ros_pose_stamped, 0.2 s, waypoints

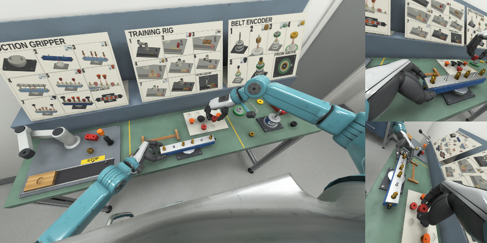R 440 -252 111, 0 0 -100, 51 86 0, 20, tips 15 27 124, 21 63 125, 4 62 125. L 368 5 45, 0 -79 -62, -100 -1 1, 17, tips 16 -25 124, 16 -69 125, 6 -45 63. Base. Head -14 54. Camera 106 -18 616, 56 -14 -81, -25 -97 0
right_pose: {position: {x: 0.4401, y: -0.2519, z: 0.1109}, orientation: {x: 0.265, y: 0.964, z: 0.001, w: 0.002}}
right_gripper: {position: 0.0205}
right_thumb: {thumb_x: 0.0149, thumb_y: 0.0271, thumb_z: 0.1241}
right_index: {index_x: 0.0213, index_y: 0.0627, index_z: 0.1249}
right_middle: {middle_x: 0.0037, middle_y: 0.0624, middle_z: 0.1248}
left_pose: {position: {x: 0.3676, y: 0.0047, z: 0.0445}, orientation: {x: 0.639, y: -0.632, z: 0.308, w: 0.311}}
left_gripper: {position: 0.0167}
left_thumb: {thumb_x: 0.0161, thumb_y: -0.0253, thumb_z: 0.1242}
left_index: {index_x: 0.0165, index_y: -0.0693, index_z: 0.1253}
left_middle: {middle_x: 0.0064, middle_y: -0.0448, middle_z: 0.0627}
base: {forward: 0.0000, left: 0.0000, turn_left: 0.000}
head: {pan: -0.250, tilt: 0.950}

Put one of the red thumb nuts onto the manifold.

right_pose: {position: {x: 0.4106, y: -0.2190, z: 0.1242}, orientation: {x: 0.264, y: 0.964, z: 0.002, w: 0.000}}
right_gripper: {position: 0.0055}
right_thumb: {thumb_x: 0.0159, thumb_y: 0.0396, thumb_z: 0.1211}
right_index: {index_x: 0.0203, index_y: 0.0552, index_z: 0.1229}
right_middle: {middle_x: 0.0048, middle_y: 0.0579, middle_z: 0.1233}
left_pose: {position: {x: 0.3673, y: 0.0046, z: 0.0448}, orientation: {x: 0.638, y: -0.633, z: 0.308, w: 0.311}}
left_gripper: {position: 0.0012}
left_thumb: {thumb_x: 0.0197, thumb_y: -0.0604, thumb_z: 0.1101}
left_index: {index_x: 0.0210, index_y: -0.0331, index_z: 0.1094}
left_middle: {middle_x: 0.0064, middle_y: -0.0449, middle_z: 0.0627}
base: {forward: -0.0002, left: 0.0002, turn_left: 0.000}
